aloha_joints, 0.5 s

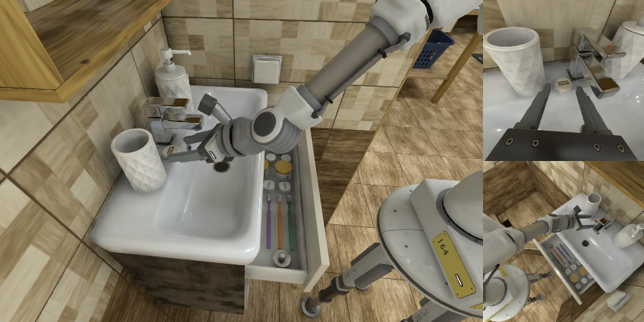R joints 23 33 32 108 57 -34 125, 678 -50 1075, 81 -27 -51, -32 -95 0, 52. Torso joints 311. Camera 504 320 1455, 7 -67 -74, -100 -10 0
[0.403, 0.570, 0.561, 1.888, 1.002, -0.597, 2.173, 0.65, 0.311]

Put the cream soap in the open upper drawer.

[0.365, 0.651, 0.527, 1.779, 1.073, -0.601, 2.097, 0.65, 0.311]
